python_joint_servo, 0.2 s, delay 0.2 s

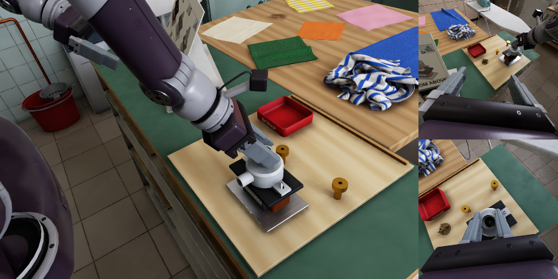R joints -7 -1 56 103 -109 25 -36, 456 -229 1013, 51 -33 -79, -55 -84 0, 31. L joints 15 -5 23 137 97 49 24, 389 103 1147, 54 -63 -56, -80 -60 -8, 94. Torso joints 782. Base. Camera 166 -499 1393, 42 64 -65, 76 -63 -14
right.servo_j([-0.122, -0.018, 0.975, 1.792, -1.895, 0.428, -0.631])
right.gripper.move(0.031)
left.servo_j([0.260, -0.082, 0.407, 2.384, 1.690, 0.858, 0.423])
left.gripper.move(0.094)
torso.move(0.782)
base.move(0.000, 0.000, 0.000)

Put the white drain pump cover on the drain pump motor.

right.servo_j([-0.122, -0.018, 0.995, 1.779, -1.911, 0.431, -0.614])
right.gripper.move(0.021)
left.servo_j([0.260, -0.083, 0.404, 2.384, 1.686, 0.857, 0.428])
